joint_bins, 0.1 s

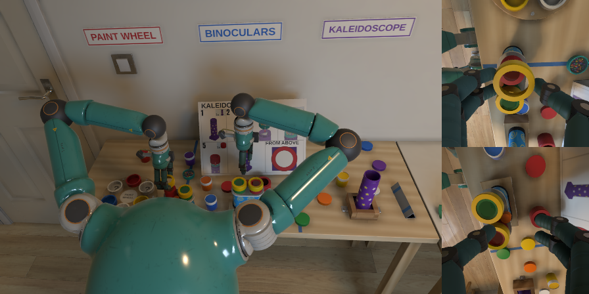R joints 128 81 -62 125 118 -101 82, 391 -188 204, 0 0 -100, 100 -8 0, 48, tips 0 -33 146, 12 32 147, -12 32 147. L joints 147 63 -87 131 -63 80 92, 344 78 157, 0 1 -100, 100 -6 0, 41, tips 0 29 145, 12 -30 146, -12 -29 146. Torso joints 318. Base. Camera -394 -253 984, 73 13 -67, 12 -99 -7

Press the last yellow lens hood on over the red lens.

128 128 128 128 128 128 128 99 128 128 128 128 128 128 128 128 128 128 128 128 129 128 127 128 53 128 128 128 128 128 128 128 128 128 128 128 128 128
